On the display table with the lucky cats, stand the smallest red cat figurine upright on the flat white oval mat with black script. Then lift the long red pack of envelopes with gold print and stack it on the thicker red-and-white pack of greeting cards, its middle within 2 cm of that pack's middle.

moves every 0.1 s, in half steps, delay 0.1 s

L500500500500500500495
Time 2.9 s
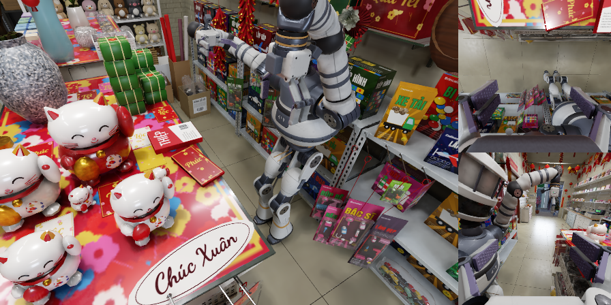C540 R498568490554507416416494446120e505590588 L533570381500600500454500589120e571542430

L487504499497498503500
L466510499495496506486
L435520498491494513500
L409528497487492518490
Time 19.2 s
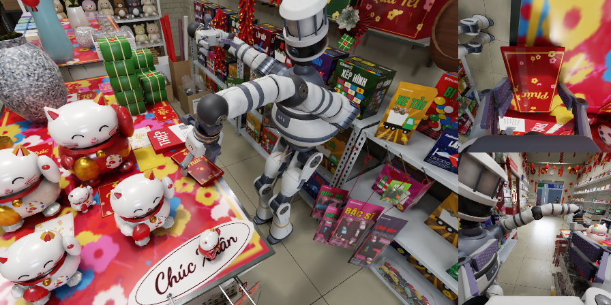C540 R498568490554507416416494446120e505590588 L480617382477594525426500433083e546572408

L501496501
L506478502
L510456506
L518446510
L522452514
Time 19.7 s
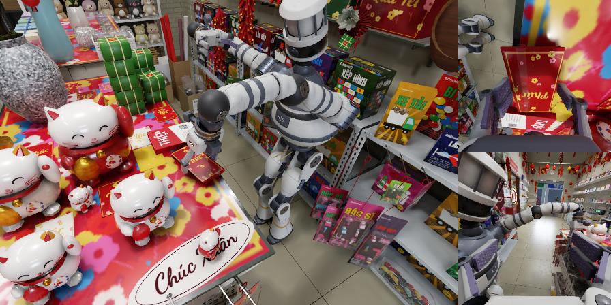C540 R498568490554507416416494446120e505590588 L481613382477594525426500433083e547570408

L518472510
hold
hold
hold
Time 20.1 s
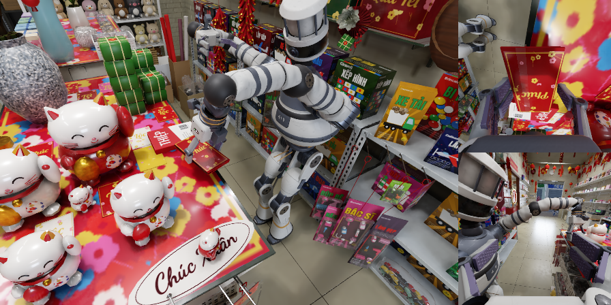C540 R498568490554507416416494446120e505590588 L484607384477594525426500433083e549565411

hold
hold
Le506496490
Le512494484
Le520492478
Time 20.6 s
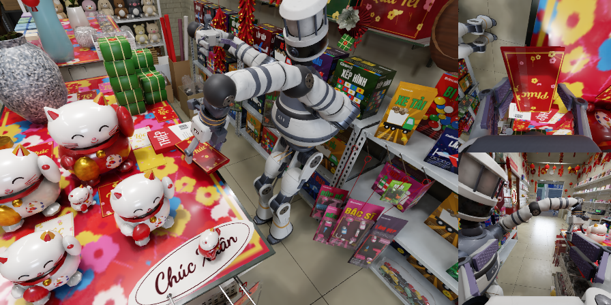C540 R498568490554507416416494446120e505590588 L484607384477594525426500433083e550565410

Le517494475
Le518496476
Le516500476
Le514502475
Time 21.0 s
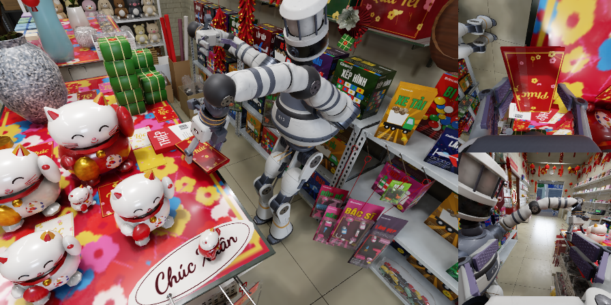C540 R498568490554507416416494446120e505590588 L484607384477594525426500433083e553564406

L499496501e511504478
L494500510500494500500e509498490
L486500522500486500500
L477498535500474500500
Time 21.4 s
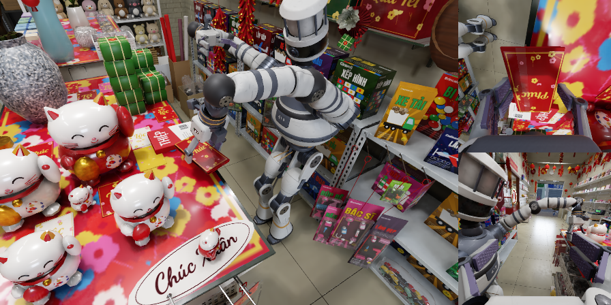C540 R498568490554507416416494446120e505590588 L484607384477594525426500432083e555565402

L470498546500468500500
L465496552501462501500
L463496553500462500500
L465496554501460501500
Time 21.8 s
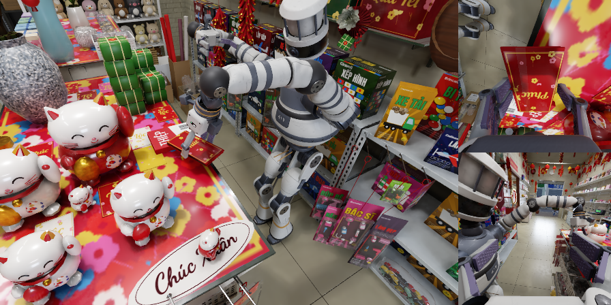C540 R498568490554507416416494446120e505590588 L478607392473594520441500419083e556560408

L464498556500462500500
L465500554500462500500
L463500553500462500500
L463500553500462503500
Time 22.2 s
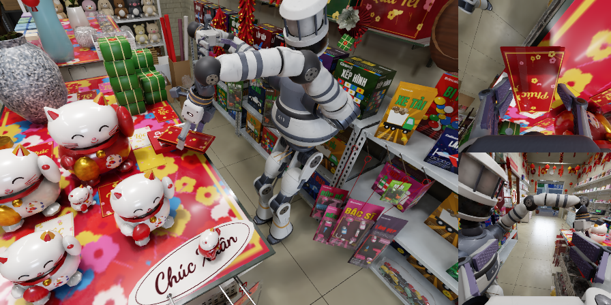C540 R498568490554507416416494446120e505590588 L471606403469594512464500407083e553558417

L465500554500462503500
L466504553500464500500
L467510549500468500500
L474522536500478500500e479518524
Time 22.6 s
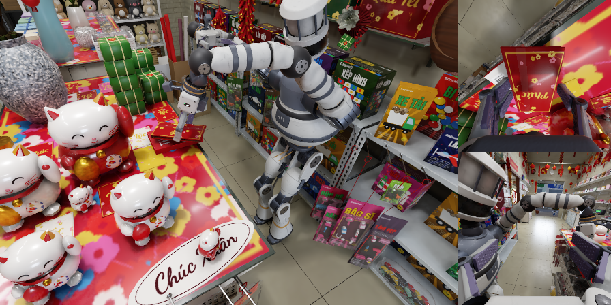C540 R498568490554507416416494446120e505590588 L465606413466594504489500401083e550558427

L483528525501488501500
L494522510
hold
L500500500500500500500
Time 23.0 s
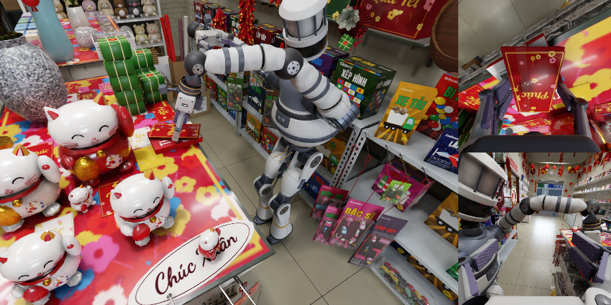C540 R498568490554507416416494446120e504590588 L461611418466594501499500400083e547561431

hold
hold
L500502500499500499522
hold
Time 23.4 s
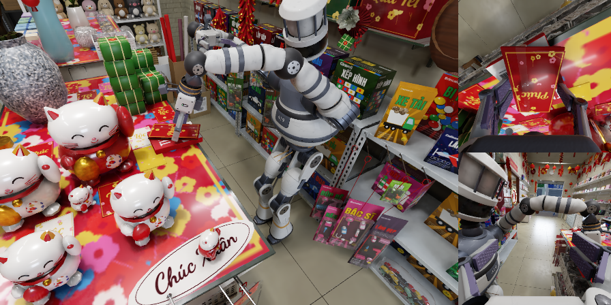C540 R498568490554507416416494446120e504590588 L461611418466594501499500400083e547561431

hold
hold
hold
hold
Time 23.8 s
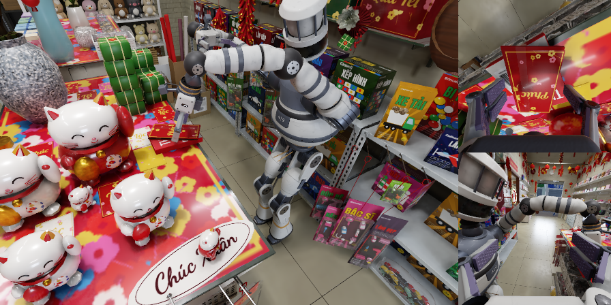C540 R498568490554507416416494446120e504590588 L461611418466594500499500400105e547561431

L504490501
L513472501
L526450501
L544432502
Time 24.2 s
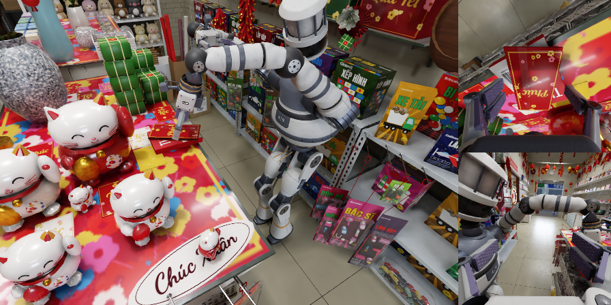C540 R498568490554507416416494446120e504590588 L462608418466594500499500400105e547560431

L558426504
L563424505
L557436505
L546450503
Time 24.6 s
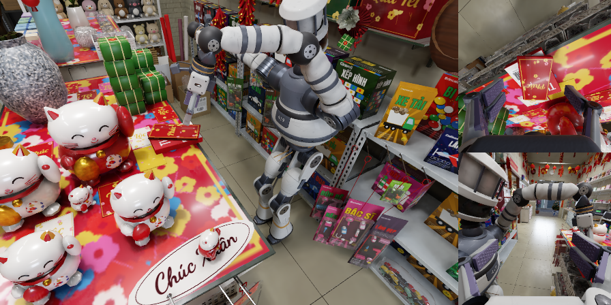C540 R498568490554507416416494446120e504590588 L473594419465594500500500400105e557551434

L530468503
hold
hold
hold
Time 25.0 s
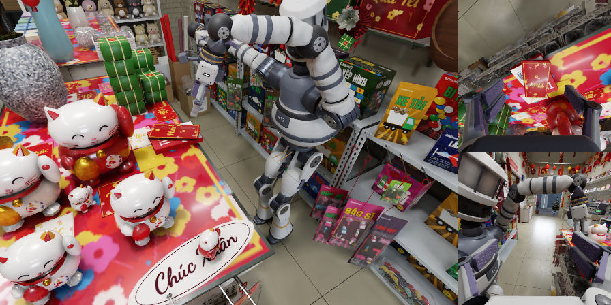C540 R498568490554507416416494446120e504590588 L478589420466594500499500400105e562546435

L501500499
hold
hold
hold
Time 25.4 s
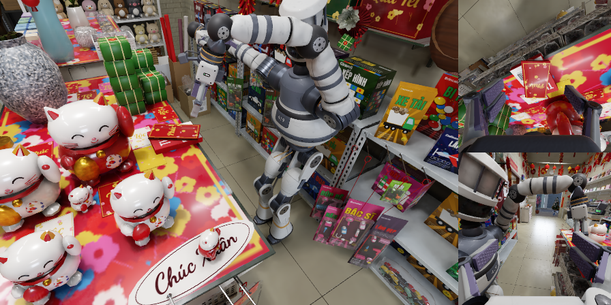C540 R498568490554507416416494446120e504590588 L478589419466594500499500400105e562547435

hold
hold
hold
hold
